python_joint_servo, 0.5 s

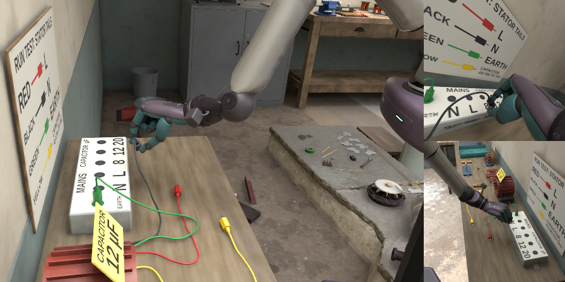R joints -11 59 9 95 41 -48 -15, 697 124 124, 51 0 -86, 82 -32 48, 5, tips 14 32 124, 16 59 126, 7 45 63, -10 43 56, -22 42 51. Torso joints 759. Camera 491 869 509, 6 -90 -44, -99 -10 7
arm.servo_j([-0.199, 1.026, 0.163, 1.650, 0.714, -0.843, -0.269])
arm.gripper.move(0.005)
arm.move_thumb(0.014, 0.032, 0.124)
arm.move_index(0.016, 0.059, 0.126)
arm.move_middle(0.007, 0.045, 0.063)
arm.move_ring(-0.010, 0.043, 0.056)
arm.move_little(-0.022, 0.042, 0.051)
torso.move(0.759)

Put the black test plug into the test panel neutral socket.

arm.servo_j([-0.136, 1.091, 0.301, 1.505, 0.777, -0.763, -0.042])
arm.gripper.move(0.000)
arm.move_thumb(0.013, 0.041, 0.122)
arm.move_index(0.017, 0.050, 0.123)
